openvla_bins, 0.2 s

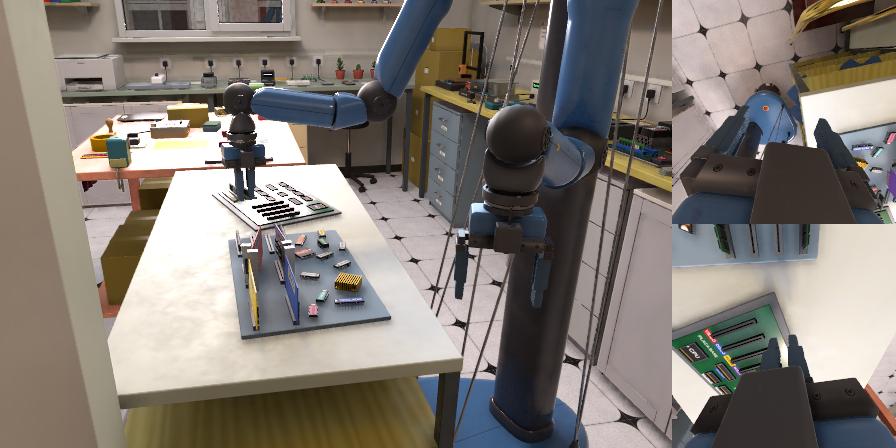R -217 -72 1273, 0 93 37, -93 13 -34, 15. L 228 96 747, 0 94 35, -98 -8 20, 94. Base. Camera 477, 0 -93 -37

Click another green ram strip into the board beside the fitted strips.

147 140 97 128 143 134 40 128 128 128 128 128 128 255 128 128 128
